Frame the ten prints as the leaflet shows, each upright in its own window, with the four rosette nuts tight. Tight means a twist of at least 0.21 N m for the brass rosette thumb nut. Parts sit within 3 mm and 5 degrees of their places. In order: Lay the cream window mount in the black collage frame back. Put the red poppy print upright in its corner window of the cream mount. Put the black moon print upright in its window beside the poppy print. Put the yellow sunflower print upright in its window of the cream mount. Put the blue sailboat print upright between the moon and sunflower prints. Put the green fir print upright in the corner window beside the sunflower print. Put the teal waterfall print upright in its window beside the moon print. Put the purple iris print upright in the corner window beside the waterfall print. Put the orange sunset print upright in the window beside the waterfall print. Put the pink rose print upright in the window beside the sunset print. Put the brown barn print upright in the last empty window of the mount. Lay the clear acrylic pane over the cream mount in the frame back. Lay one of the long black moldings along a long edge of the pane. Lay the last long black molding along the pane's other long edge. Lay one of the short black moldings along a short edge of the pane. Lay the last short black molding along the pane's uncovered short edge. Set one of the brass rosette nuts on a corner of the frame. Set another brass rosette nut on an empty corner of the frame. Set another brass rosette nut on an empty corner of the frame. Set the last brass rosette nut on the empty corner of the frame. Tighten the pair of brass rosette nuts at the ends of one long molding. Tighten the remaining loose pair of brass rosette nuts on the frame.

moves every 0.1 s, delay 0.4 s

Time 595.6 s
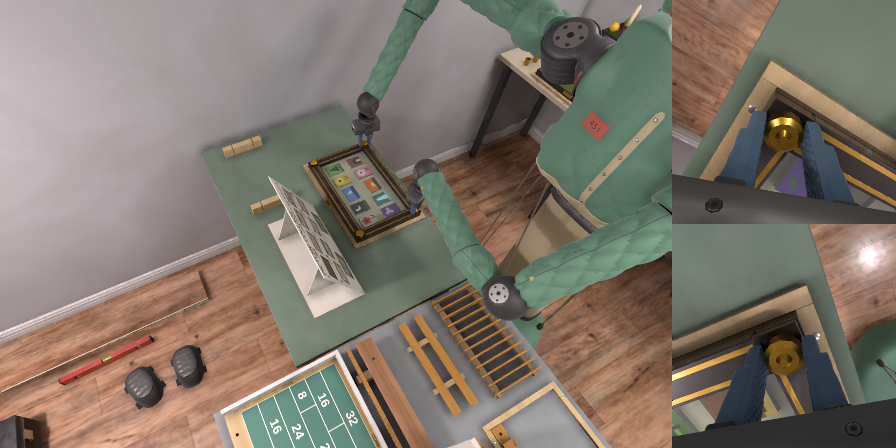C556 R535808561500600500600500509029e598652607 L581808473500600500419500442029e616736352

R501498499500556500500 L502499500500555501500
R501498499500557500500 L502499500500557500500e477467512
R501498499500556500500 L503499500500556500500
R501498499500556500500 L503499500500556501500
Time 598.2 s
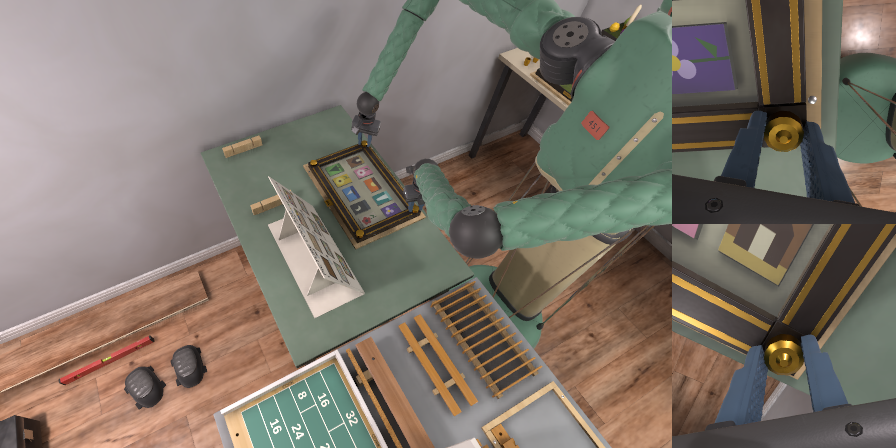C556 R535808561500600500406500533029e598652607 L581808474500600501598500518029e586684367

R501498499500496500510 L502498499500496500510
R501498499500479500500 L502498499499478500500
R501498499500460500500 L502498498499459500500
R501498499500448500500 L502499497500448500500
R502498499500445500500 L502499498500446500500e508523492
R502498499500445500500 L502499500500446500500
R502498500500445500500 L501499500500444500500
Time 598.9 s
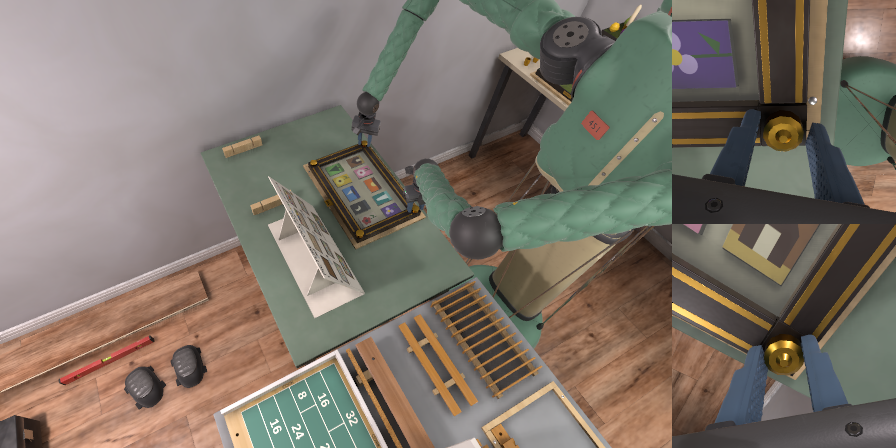C556 R535808561500600500403500522034e598652607 L581808474500600500595500530039e586685367

R502499500500445500500 L502499500500445500500
R502499500500445500500 L501499499500445500500
R501498500500444500500 L501499500500445500500e513528496
R501498500500445500500 L501499499499445500500
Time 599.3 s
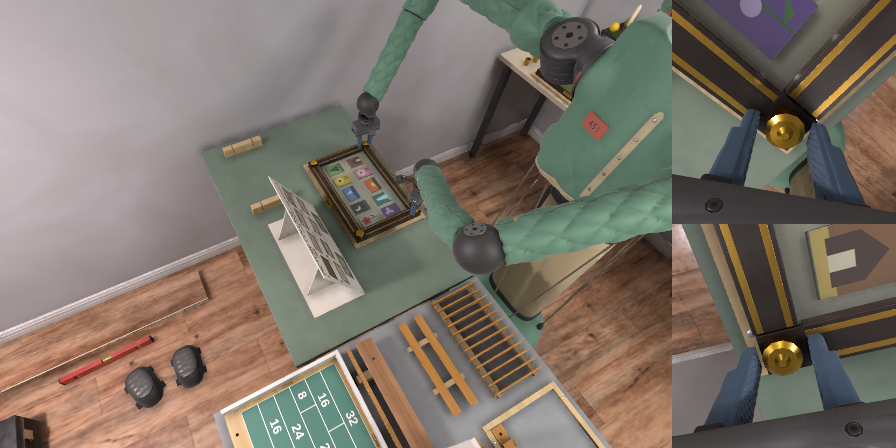C556 R535808561500600500415500447039e598652607 L581808473500600500547500588039e590694361

R501498499500444500500 L502499500499444500500
R502498499500444500500 L502499500500444501500
R502498499500444500500 L501499499500444501500e518531498
R502498500500444500500 L501498500500444500500
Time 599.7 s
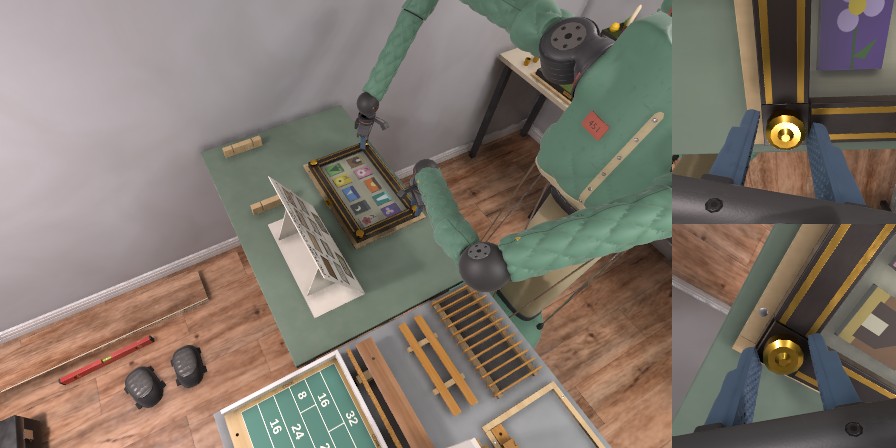C556 R535808561500600500480500402039e597652607 L581808473501600501468500595039e595706356

R501499500500445500500 L501499500500445500500
R501499500500445501500e497507498 L501499500500445500500e513520503
R501498499500444501500 L501499499500444500500e522531505
R501497499500441501500 L501498499499444501500
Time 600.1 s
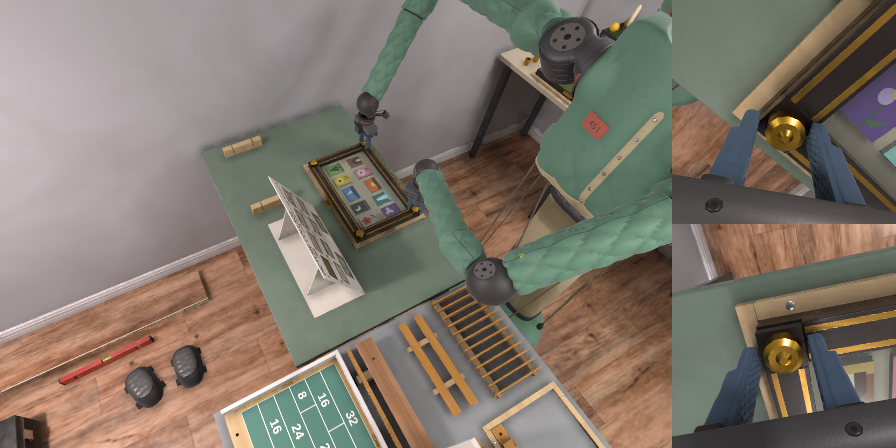C556 R535808561500600500558500419039e597651606 L581808473500600500409500541039e603719353

R503499499500442500500 L503501499499444500500
R502498500500445500500 L501498500500445501500
R501499500500444500500 L502500499500445500500e528532512
R501498499500447500480 L502499500500447500480
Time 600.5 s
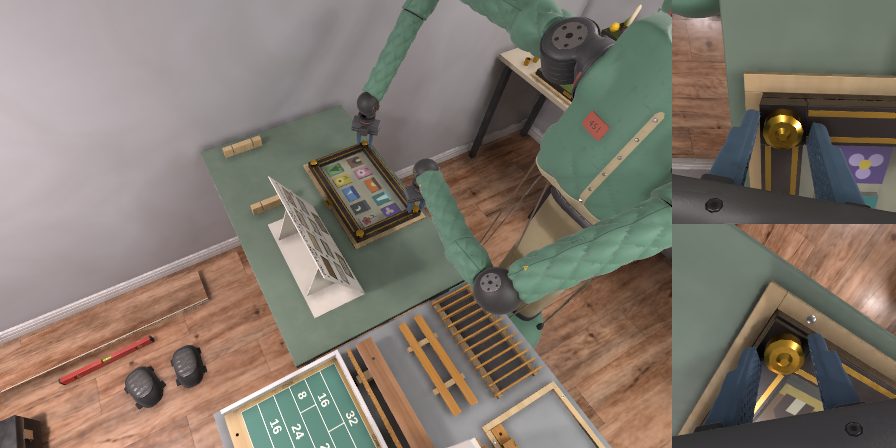C556 R535808561500600500599500484039e598652607 L581807474500600501407500462039e611731352

R501498499500482500500 L501499500500482501500
R502498500500523500500 L501499500500524501500
R501499500501548500500 L500498500500549501500e468468496
R501499499501555500500 L500498500500555500500
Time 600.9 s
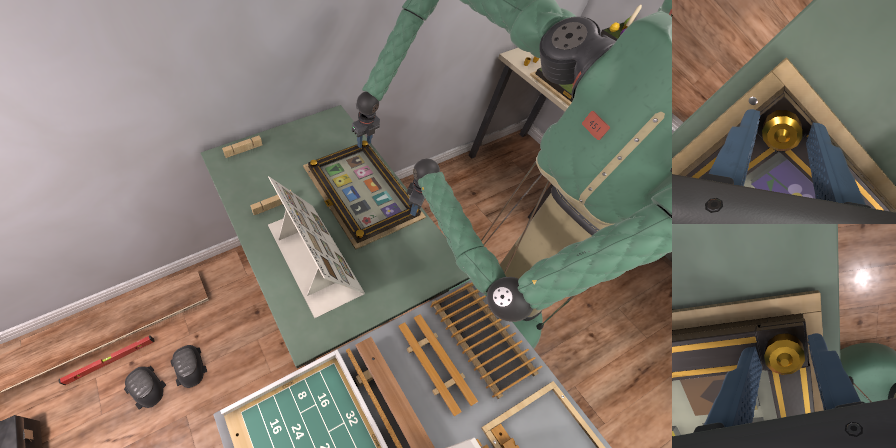C556 R535808561500600500578500563039e597652606 L581808473501600500465500406039e625747354

R501498499500557501500 L501498500500557500500
R501498499500556501500 L501498500500556500500e469465502
R501499499500556500500 L501498500500556501500
R501499499500555500500 L501498500500556501500
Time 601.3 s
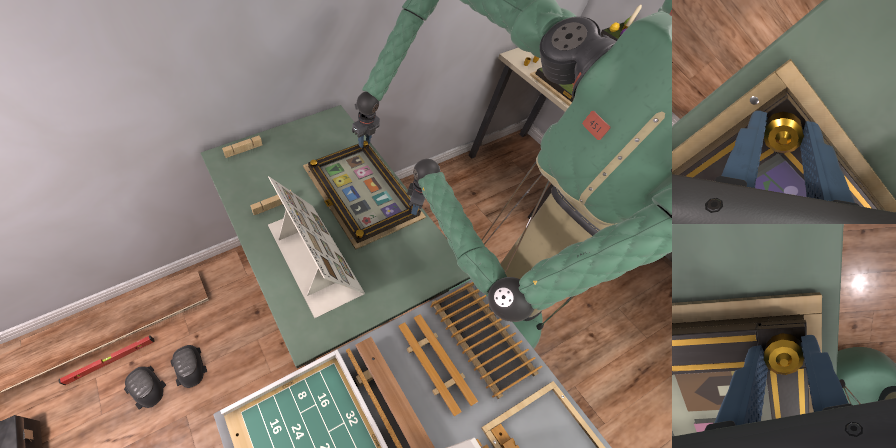C556 R535808561500600500586500552029e597652606 L581808473500600500452500412028e623744354

R501499499500555500500 L502498501500556501500
R501499499500556500500 L502498501500556500500e476465510
R501498499500556500500 L502498500500557500500
R501498499500555500500e497507498 L503498500500556500500e488482508
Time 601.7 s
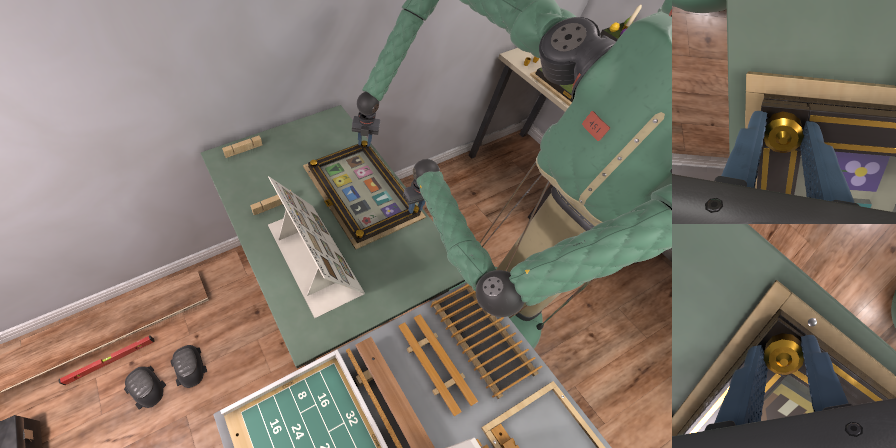C556 R535808561500600500596500472029e597652606 L581808473500600500403500475028e610730352

R501498499500557501500 L503498500500557500500e481470513
R501499499500559501500 L503498500500556500500
R501499499500557500500 L503498500500555500500
R501499499500555500500 L503498499500555500500
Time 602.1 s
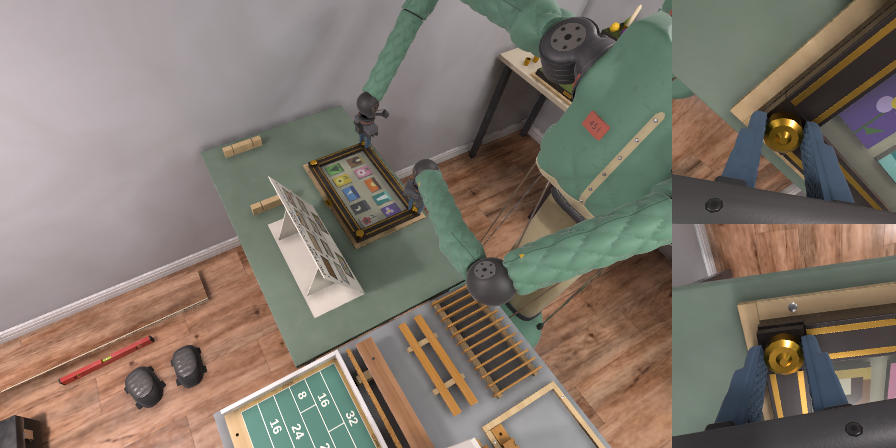C556 R535808561500600500546500411029e597651606 L581808473500600500415500553028e601716354

R501498499500557500500 L504498499500556500500e487473516
R501498499501556500500 L504498498500556500500e488474517
R501498499501555500500 L504498498500555500500e490477516
R501498499500557500500 L504498498500557500500e491479517
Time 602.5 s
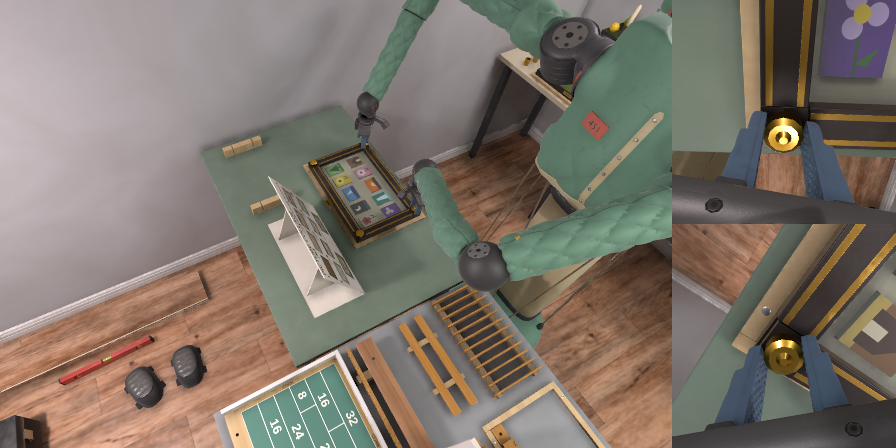C556 R535808561500600500467500405029e598652607 L580808474500600500481500598028e594704358

R501498499500556500500 L503498498499556500500e492480517
R501498499500552500510 L503498498499553500511
R501498499500520500500 L503498497499520500500
R501498499500476500500 L503498497499475500500
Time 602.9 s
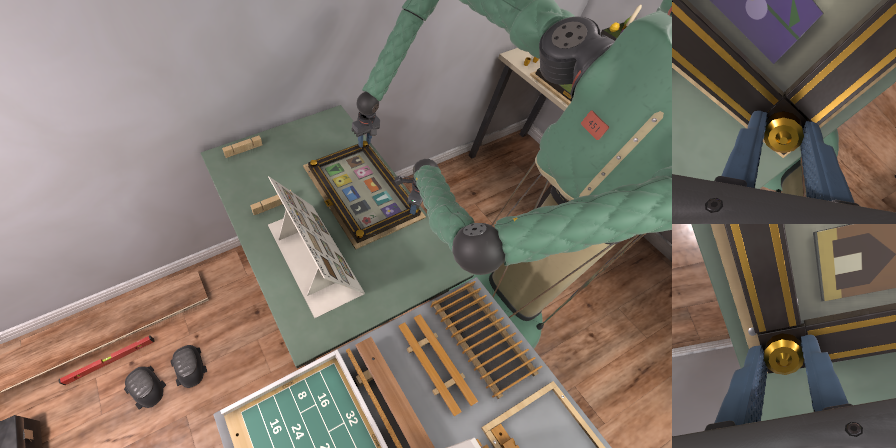C556 R535808561500600500408500460029e598652607 L581808474500600501559500581028e589692363

R502498499500451500500 L502498497500450500500e507521493
R502498499500444500500 L501498499500444500500
R502499500500444500500 L501498500500444500500
R501500500500443500500 L501499501500444500500
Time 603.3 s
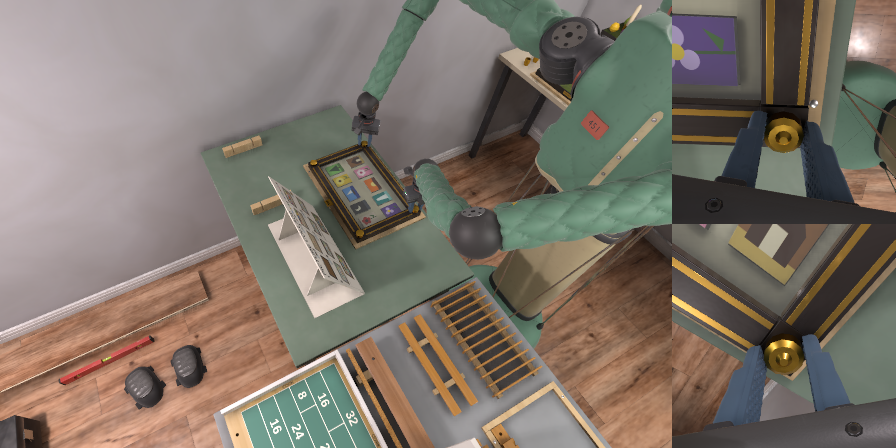C556 R535808561500600499402500520039e598652607 L581808474500600500595500532031e586685367

R501499500500444501500 L501499500499445500500e511527495
R502498500500444501500 L501499499499444500500
R502498500500445500500 L501499500500445501500
R502498499500444500500 L502500500500444501500e514530495
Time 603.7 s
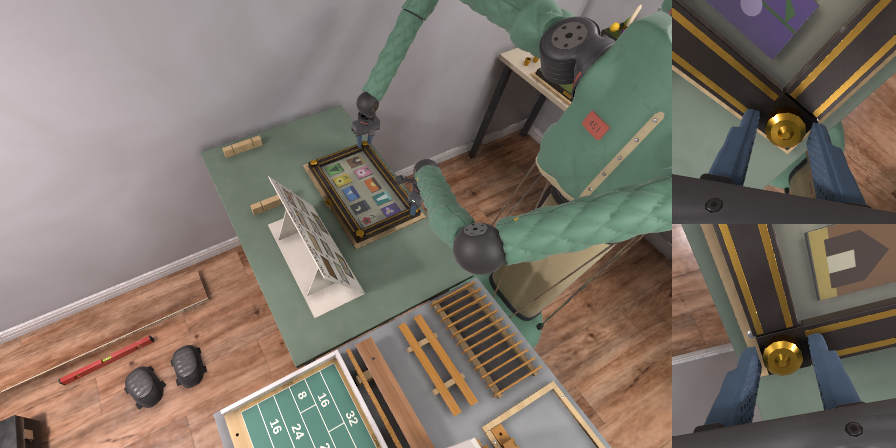C556 R535808561501600500421500439039e597652606 L581808473500600501538499593039e591697360

R501498499500445500500 L502499499500445500500
R501498500501444500500 L501498500500444500500
R502498500501445500500 L501499499500445500500
R502499499500445500500 L501499500500445500500e519530501
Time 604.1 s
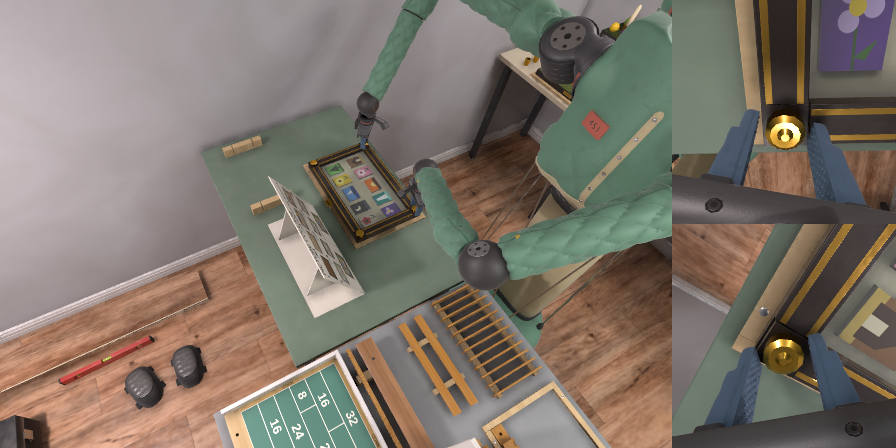C556 R535808561500600500481500402039e597651606 L581808473500600500467500594039e595706357

R501499499500444500500e497507498 L502499500500444500500e510516503
R501498500500444500500 L502499500500444501500e521531504
R500498500500439500500 L501499500499444501500
R502498499500440500500 L502500499500445500500
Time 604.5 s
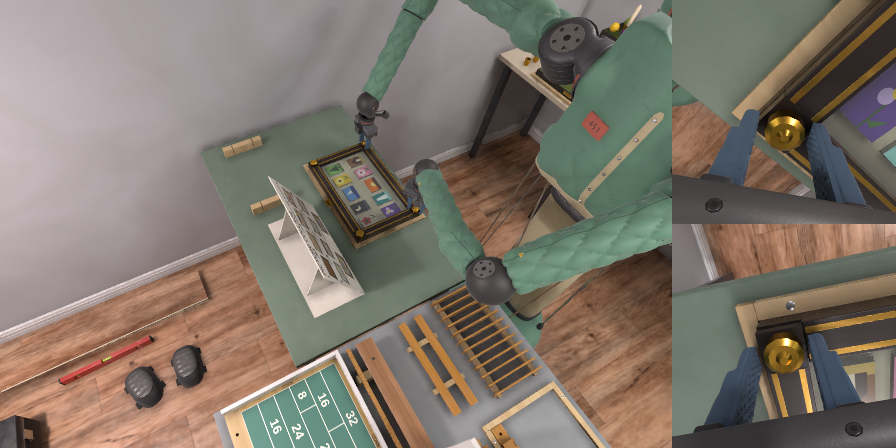C556 R535808561500600500558500418039e597651606 L581808473500600500409500542039e602718353

R503498499500443500500 L501498499500445500500
R502498499500444500500 L502499499500445500500e526532510
R501498500500444500500 L501499500500444500500
R501499500500446500500 L501500500500446501500
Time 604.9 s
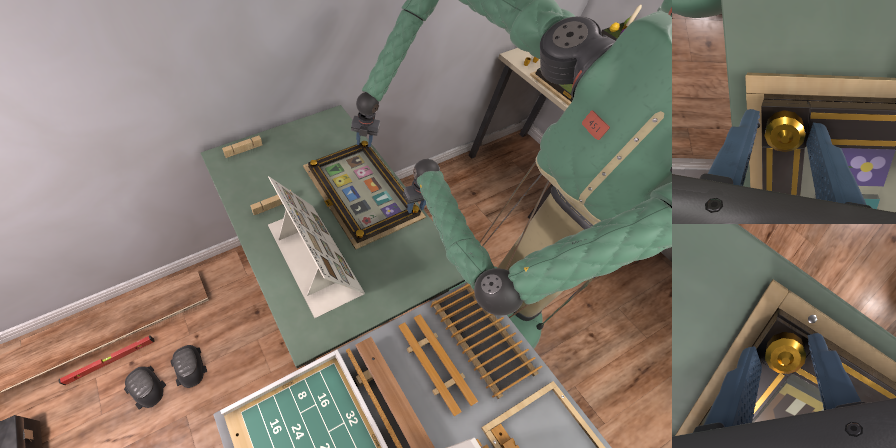C556 R535808561500600500600500496039e597652606 L581808473500600500412500453039e615735352

R501499500500462500500 L502500500500462500500e519521513
R501498499500484500500 L502499500500484500500
R501498499
hold
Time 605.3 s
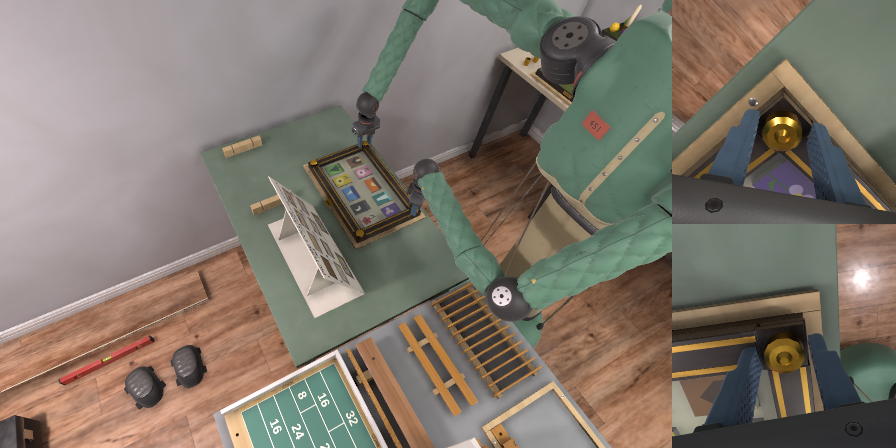C556 R535808561500600500578500562039e597652606 L581808473500600500464500407039e624746354

R502498499500500501500
R502498500
R502498500500508500480 L501498500500508501479
R502498500500529500500 L501498500500529501500
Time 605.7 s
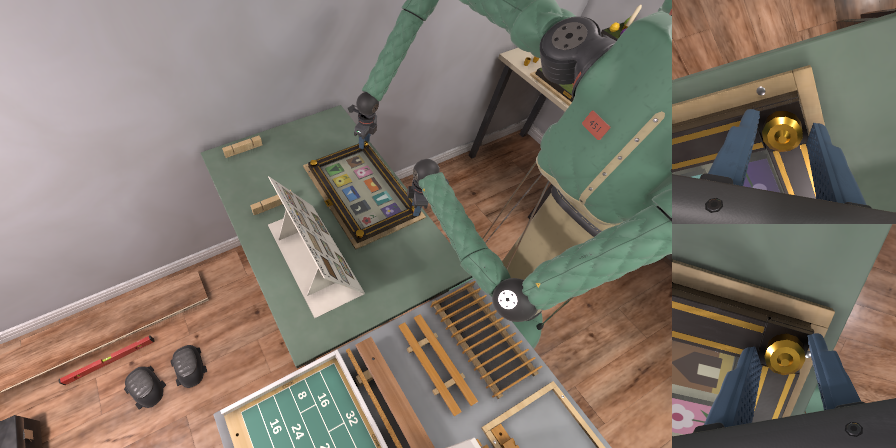C556 R535808561500600500553500585039e597652606 L581808473501600500497500400039e630751356

R501498499500547500500 L501498500500548500500
R501499499500555500500 L501498499500555500500e466465497
R501499499500557500500 L501499499500556500500
R501499499500556500500 L501499499500556500500
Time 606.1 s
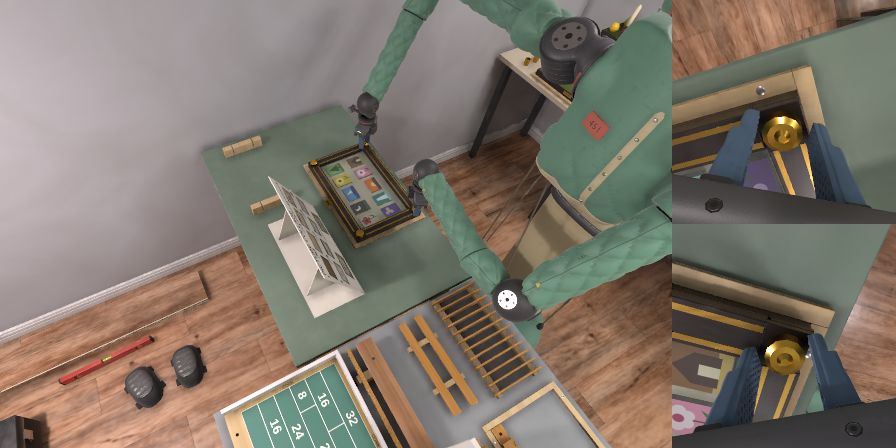C556 R535808561500600500556500583039e597652606 L581808473500600500493500400039e629751356

R501499499500557500500 L501499500500557500500
R501499499500555500500 L502499500500555500500e472465506
R501499499500556500500 L502499500500556500500
R501499499500555500500 L502499500500555501500
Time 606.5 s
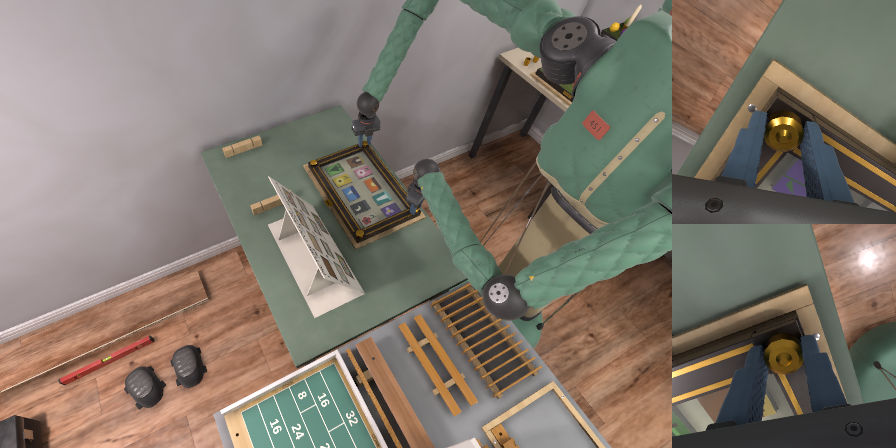C556 R535808561500600500597500523028e597652606 L581808473500600500428500431028e617738353

R501499499500557500500 L502499500500557501500
R501499499500557500500e497507498 L502499500500557501500e488483508
R501499499500556500500 L502499500500556501500e480469513
R501499499500558500500 L503499499500555500500
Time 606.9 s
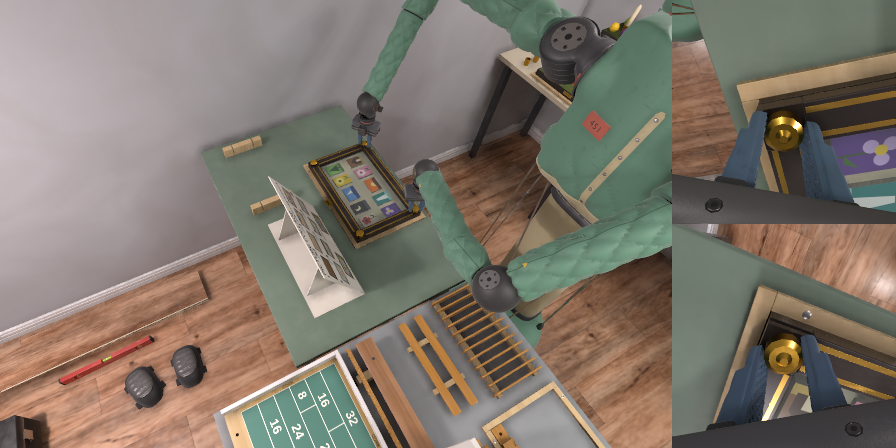C556 R535808561500600500584500445028e597652606 L581808473501600500400501505028e606724353

R501499499500557500500 L503498499500556500500
R501499499500556500500 L503498499500556500500
R501499499500557500500 L503498499500556500500e487473516
R501499499500556500500 L503498499500555500500
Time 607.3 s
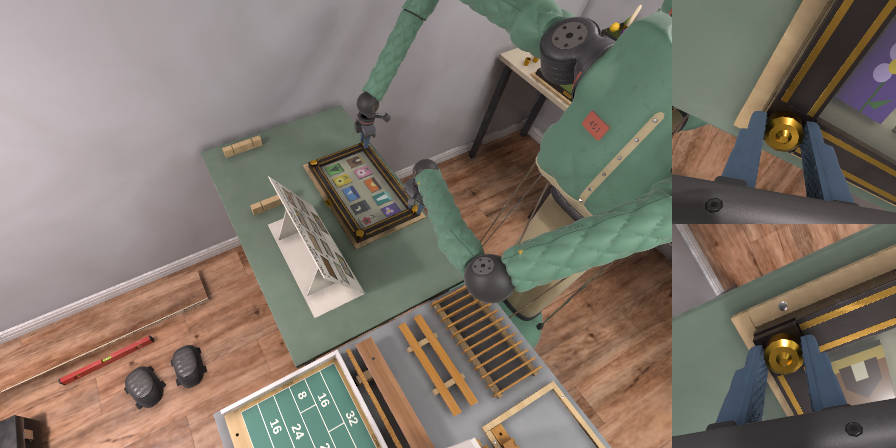C556 R535808561500600500518500402028e598652607 L581808473500600500436500577028e598712355

R501499499501556500500 L503498499500556500500
R501499499501556500500 L503498499500557500500
R501499499500555500500 L503498498500556500500e491478518
R501499499500556500500 L503498498500556500500
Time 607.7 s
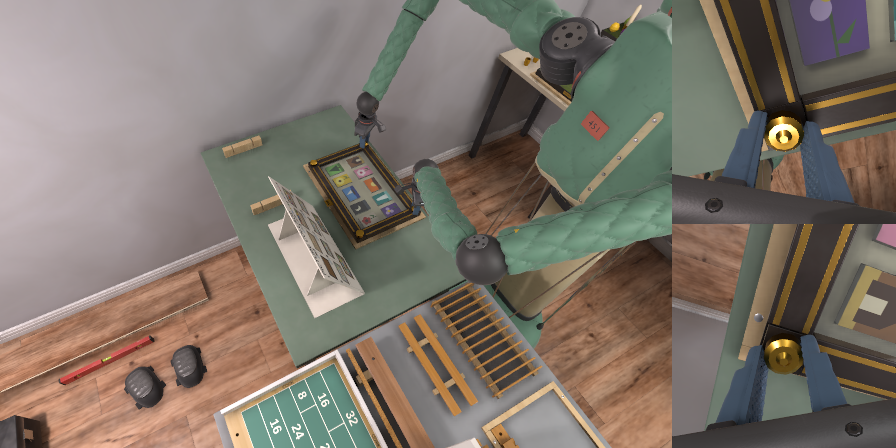C556 R535808561500600500440500420028e598652607 L581808474500600500511500599028e591698360

R501499499500539500511 L502498498499539501511
R501499499500496500500 L502498498499496500500
R501499499500461500500 L502498498500461500500
R501498499500447500500 L502499499500447500500e508524493
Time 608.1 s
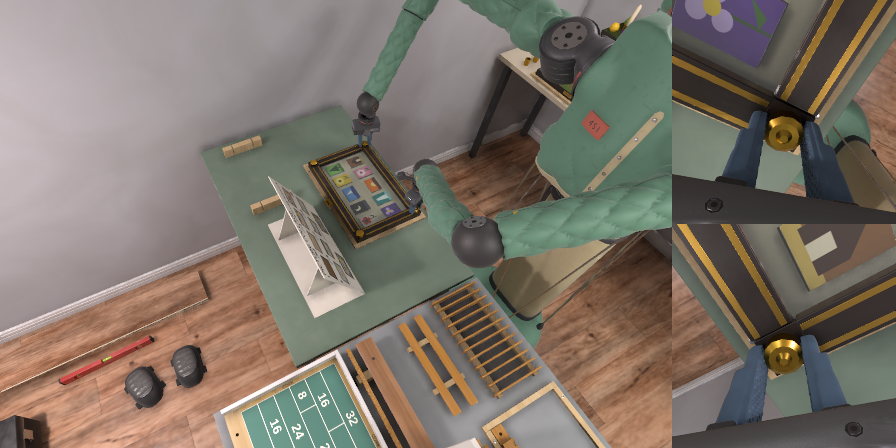C556 R535808561500600500401500489028e597652607 L581808474500600500580499559028e587688365

R502498499500445500500 L501499500500445500500
R502498500500444500500e496505497 L501499500500444500500
R502499500500444500500 L501499500499444500500
R501498500500444500500 L502498501499444500500
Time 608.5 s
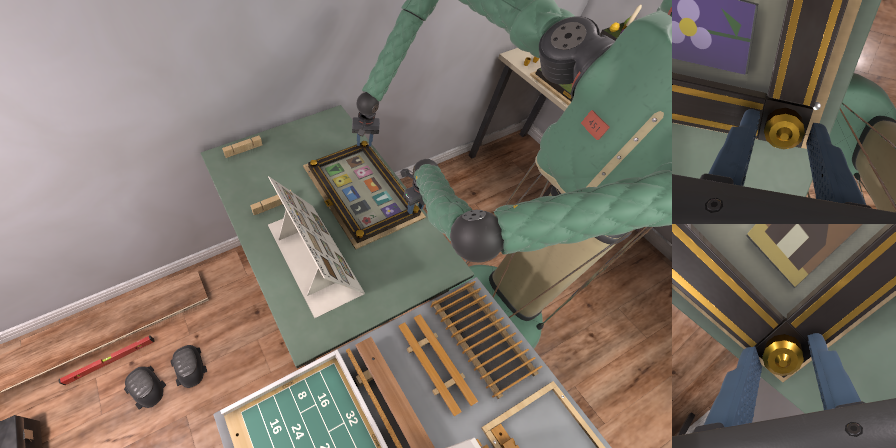C556 R535809561500600500400500495039e597652606 L581808473500600500583500555039e587688365

R502498500500445500500 L501498500500445501500e512526495
R502499499500445500500 L501499499500445501500
R501499499500445500500 L502499499500445500500
R501498499500444500500 L502500499500444500500
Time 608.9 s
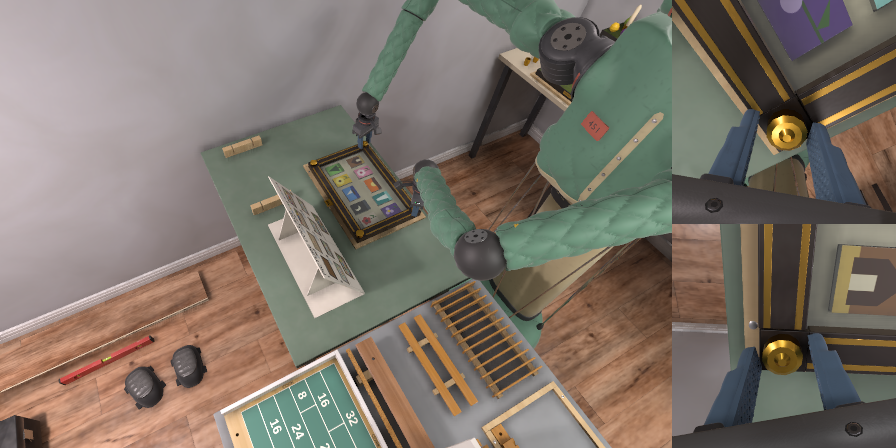C556 R535808561500600500435500424039e597652606 L581808473501600500517500599039e591698360

R502498500500444500500 L501499500500445500500e516530499
R502498500500444500500 L501499500500445500500
R501498500500445501500 L501498500500445501500
R501499499500444501500e497507498 L502499499499443501500e513521503
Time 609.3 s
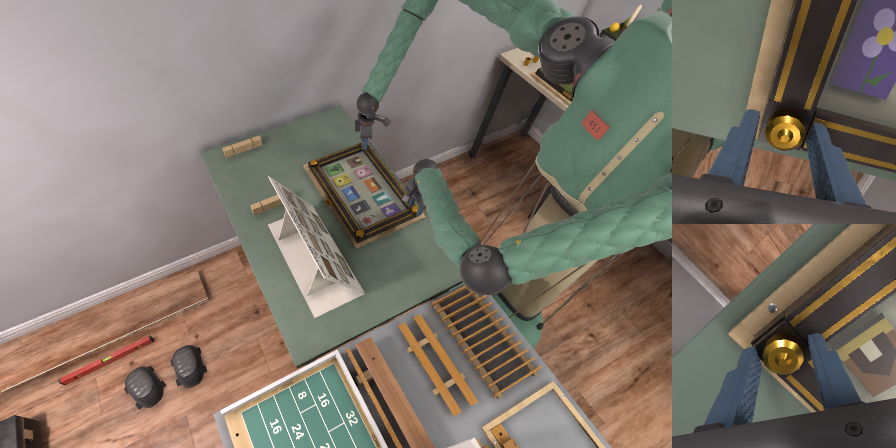C556 R535809561500600500510500401039e597652606 L581808473500600500441500580039e597709355

R502499499500445500500 L502499500500445500500e521531504
R501498499500440500500 L501499501500444500500
R502499500500439500500 L502501499500444500500
R502498500500443500500 L501498499500445501500
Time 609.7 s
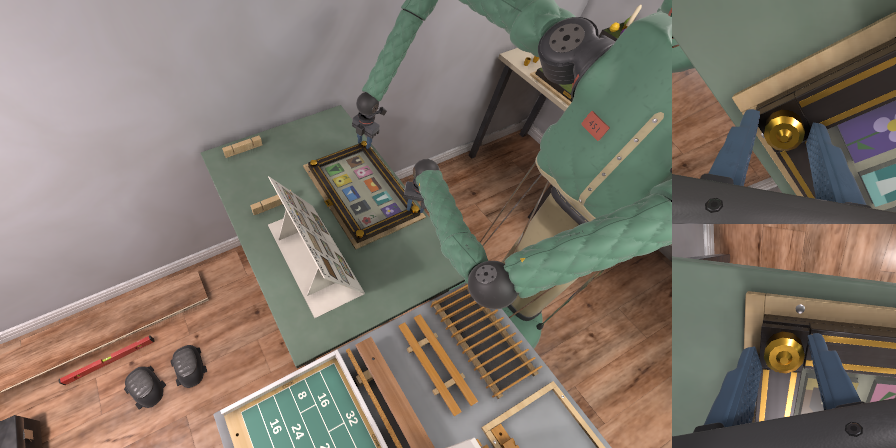C556 R535808561500600500580500440039e597651606 L581808473500600500401500511039e605723353

R501498499500445500500 L502499499500445500500e526531511
R501498499500445500500 L501499500500444500500
R501498500500461500480 L501499500500461500480
R502499500500503500500 L502500500500503501500
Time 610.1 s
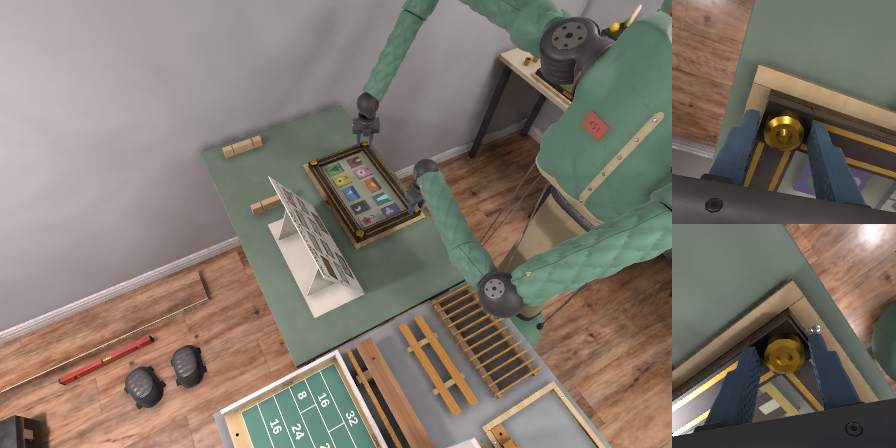C556 R535808561500600500598500517039e597652606 L581808473500600500424500435039e616736353

R501498499500539501500 L501499500500539501500e474474498
R501499499500554501500 L500498499500554500500
R501499499500557500500 L500498500500557500500
R501499499500557500500 L500498500500558501500
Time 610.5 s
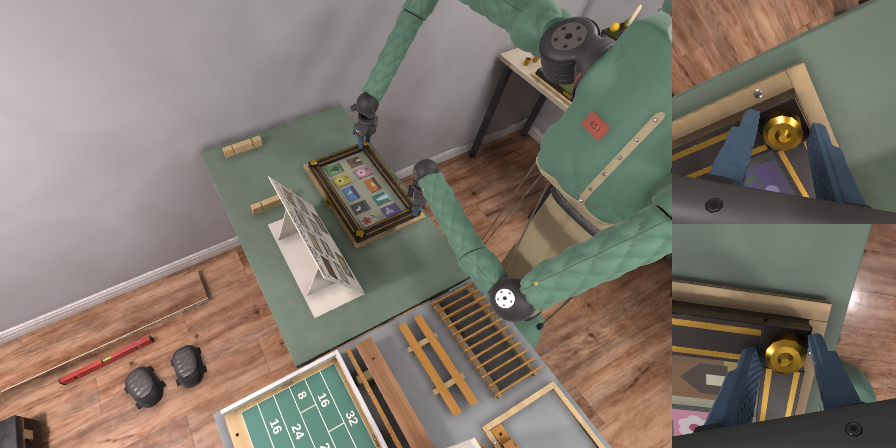C556 R535808561501600500562500578039e597652606 L581808473501600500486500401039e627749355

R501499498500557500500 L501498500500558501500e470464504
R501499498500557500500 L501498500500557501500
R501499498500556500500 L502498501500556500500
R501499498500556500500 L502498501500556500500e476466510
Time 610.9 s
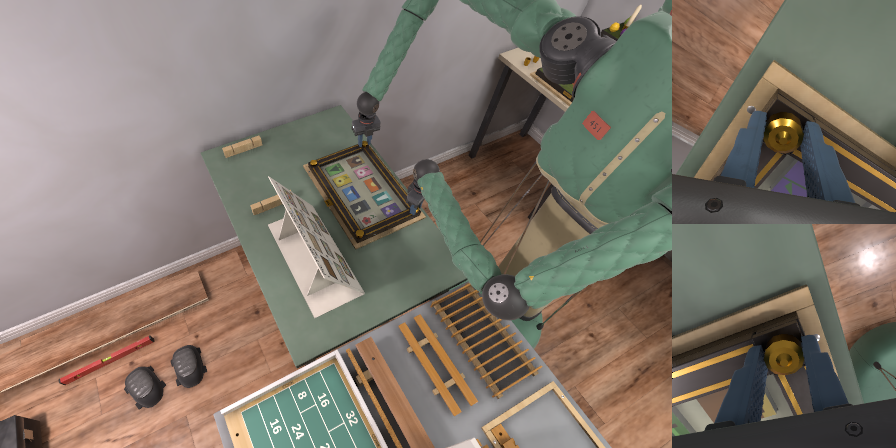C556 R535808561500600500597500523029e597652606 L581808473500600500428500430029e617738353

R501499499500557500500e497507498 L502498501500557500500
R501499499500557501500 L503498500500557500500
R500499499500556501500 L503498500500556501500e482470512
R500499499500556501500 L503498500500556500500
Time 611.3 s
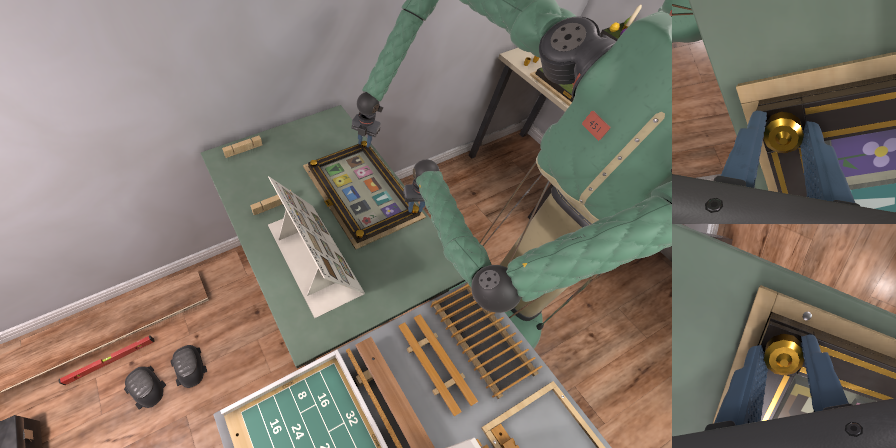C556 R535808561500600500584500445029e597652606 L581809473500600500400500505029e606724353

R500499499500557501500 L503498499500557500500
R500499499500556501500 L503498499500555500500e486473515
R500499499500557500500 L502498499500556500500
R501499499500557500500e497507498 L502498499500556500500e493486512
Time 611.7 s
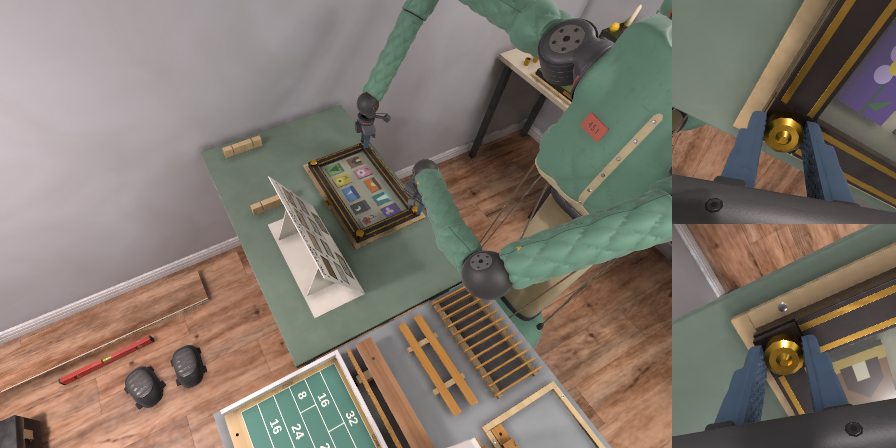C556 R535808561501600500518500402029e597652606 L581809473500600500435500576029e597710356

R501499499500557500500 L502498499500556500500e490477516
R501499499501561501500 L502498499500556500500
R501499500501560500500 L502498499499556500500
R501499500500556500500 L502498499499556500500
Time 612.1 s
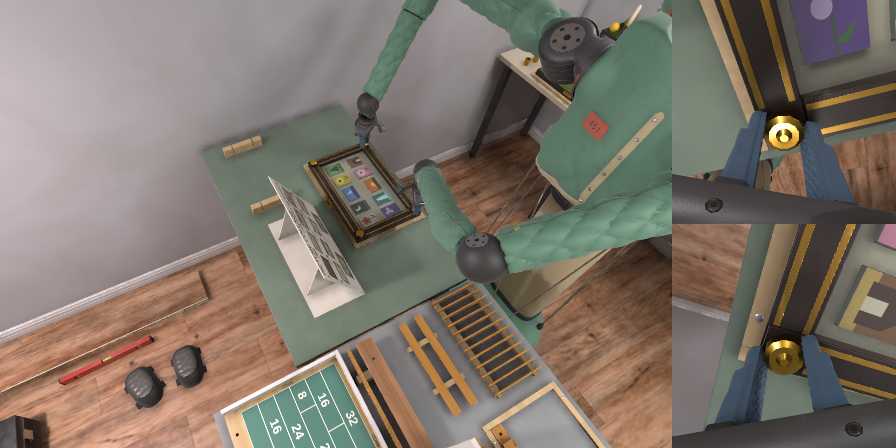C556 R535808561501600500441500419029e597652606 L581809474500600500511500599029e591698360

R501499499500549500500 L502498499500548500500e494483516
R501498499500527501500 L502498499500527500500
hold
hold
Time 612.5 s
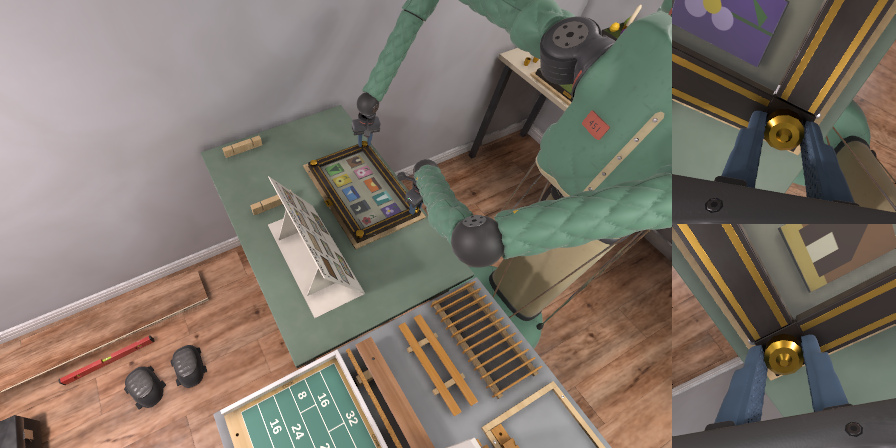C556 R535808561500600500401500488029e597652606 L581809473500600500580500560028e587688365

R501498500500479500511 L502498500501478500510
R501498500500456500500 L502497500500455500500
R501498500500445501500 L502498500500444500500
R502498499500445501500 L501498500500444500500e508524492
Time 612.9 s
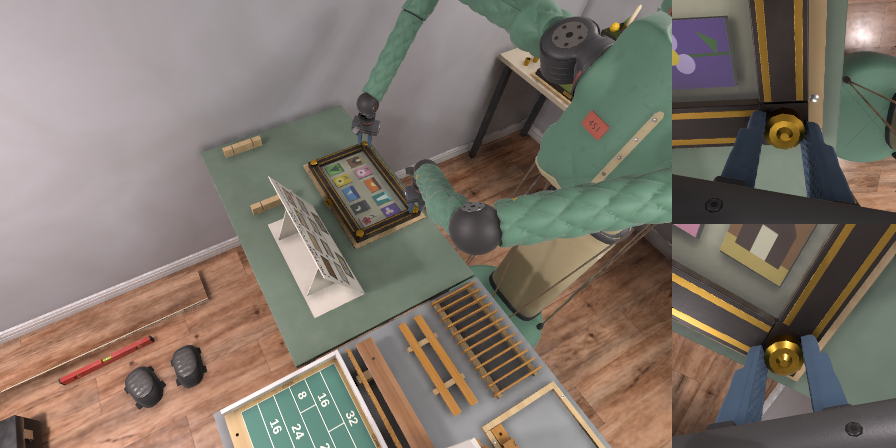C556 R535809561500600500405500531028e597652607 L581809473500600499598500520029e585683369

R502499499500445500500 L501499499500444500500
R502499500501444500500 L501499500500443500500
R502499500500445500500 L501499499500445501500
R501498499500445500500 L501499500500445501500e511526495
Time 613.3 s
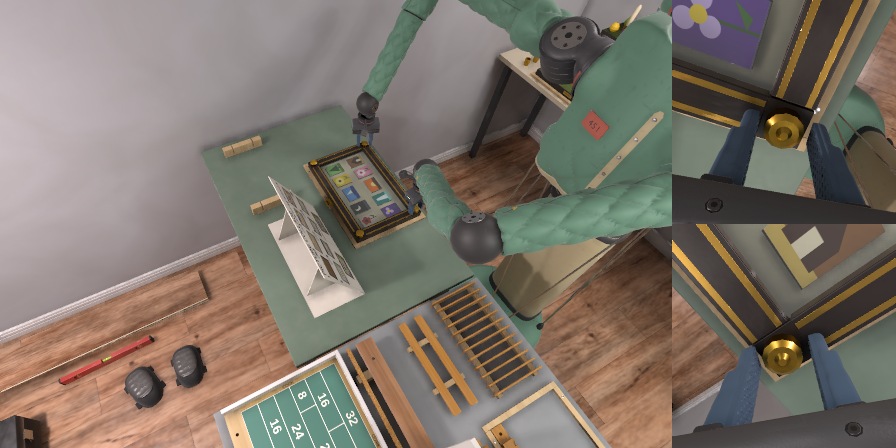C556 R535808561500600500402500481039e597652606 L581808474501600500575500566039e587689365

R501498499500445500500 L501499499500445500500
R501498499500445500500 L502499500500446500500
R502499500500445500500 L501499499500445500500
R502498500500445500500 L502499500500445500500
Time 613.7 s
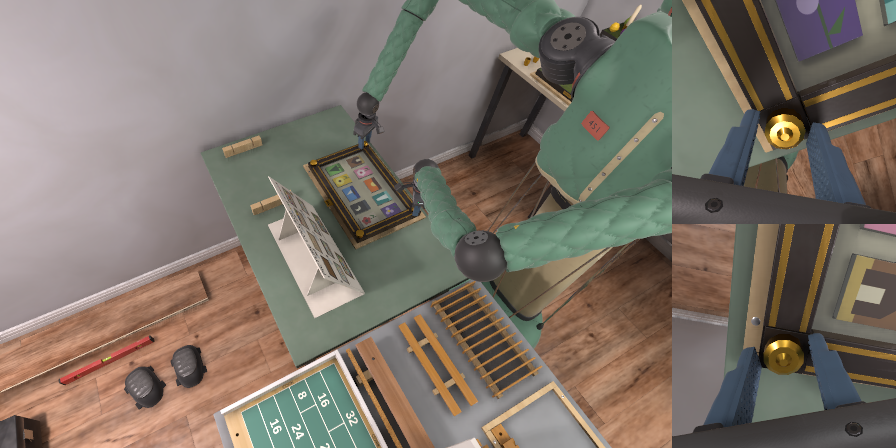C556 R535809561500600500456500410039e597652606 L581808473500600500493500600039e593702358

R502498499500443500500e497507498 L501499499500443500500e517530499
R502498499500444500500 L501499500500444500500
R500498499500440501500 L501499500499445500500
R502499500500439501500 L502499500499444500500
